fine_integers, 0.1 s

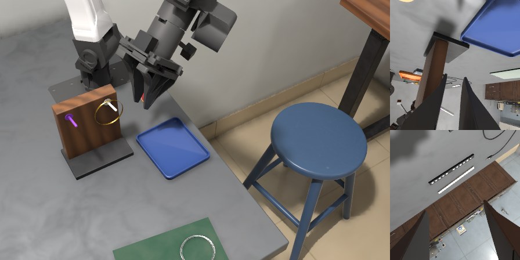R 303 -332 138, 71 28 -64, 3 91 42, 75. L 237 323 91, 20 -68 -71, 96 28 0, 22. Camera 759 71 695, -52 37 -76, 53 85 5
30330,-33179,13795,2456,23061,4997,7500,23748,32330,9144,14704,19527,-6049,2236

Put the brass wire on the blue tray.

30330,-33179,13795,2456,23062,4997,7500,23765,32271,9181,14670,19506,-6068,2236
